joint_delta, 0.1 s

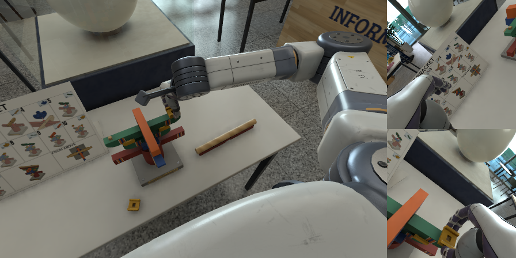R joints 76 52 -86 128 43 -83 80, 490 -161 985, 0 0 -100, 100 -2 0, 31, tips 15 24 124, 24 70 125, 7 71 125, -10 43 56, -22 42 50. L joints 93 95 -92 130 -101 55 -161, 430 350 1044, 0 0 -100, -94 34 0, 96, tips 15 12 123, 21 -106 124, 4 -106 125, -13 -107 122, -28 -104 102. Torso joints 735. Base. Camera 114 -34 1437, 51 -27 -82, -47 -88 0

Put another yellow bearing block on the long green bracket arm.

R500500500500500500500499t500499500i500501500m500501500r500500500l500500500 B500500500
